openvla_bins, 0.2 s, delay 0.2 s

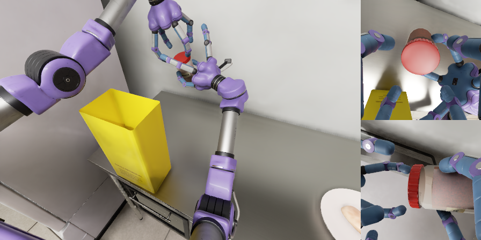R 23 -257 724, -63 -60 50, -38 79 47, 187, tips 0 -148 155, 57 -5 179, -3 59 180, -139 0 161. L -11 -299 692, 35 56 75, 76 -64 12, 116, tips 0 68 179, 67 0 179, 0 -67 179, -67 0 179. Camera 668, -6 -74 -67

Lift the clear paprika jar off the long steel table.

129 128 128 128 128 128 224 128 128 128 128 128 128 128 128 128 128 128 128 133 137 139 128 128 128 131 128 124 128 126 128 128 128 130 128 130 128 128
